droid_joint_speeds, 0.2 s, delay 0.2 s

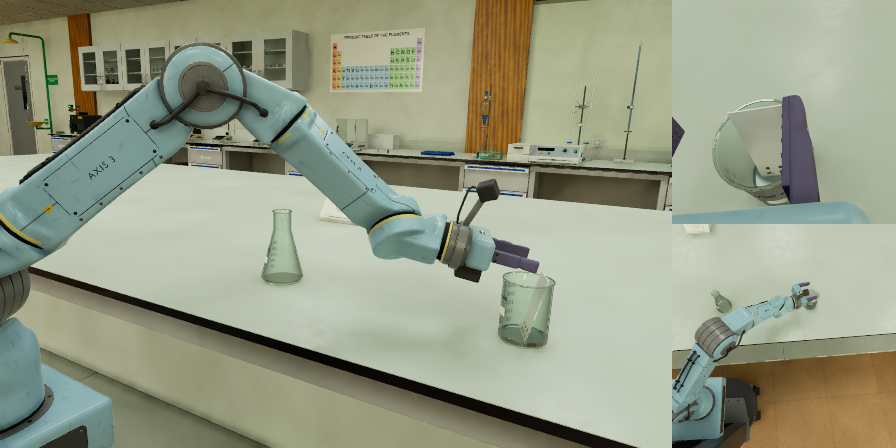R joints 51 44 7 89 -152 46 -46, 516 -596 124, 34 -92 -20, -94 -35 2, 72. Torso joints 410. Camera -197 -723 322, 83 52 -21, 54 -84 2

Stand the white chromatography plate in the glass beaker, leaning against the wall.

[-0.17, -0.35, -0.20, 0.00, 1.33, -0.61, -0.87, 0.00, -0.001]
